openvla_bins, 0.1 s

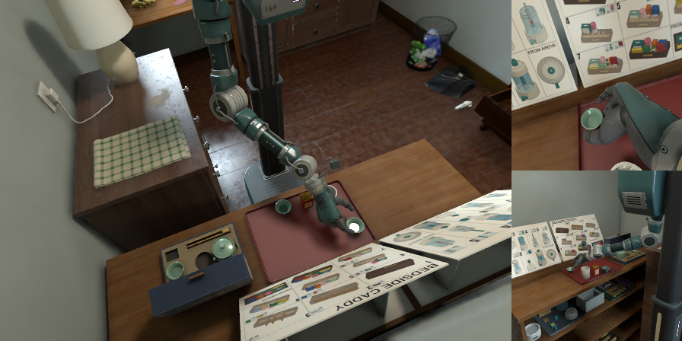R 300 155 886, 81 43 40, -17 82 -55, 43, tips 15 7 124, 15 86 125, 7 43 74, -10 40 66, -22 39 60. Base. Camera 902, -11 -57 -81

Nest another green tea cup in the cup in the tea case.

132 133 130 127 129 127 113 128 128 128 128 128 128 128 128 128 128 128 128 128 128 128 128 128 128
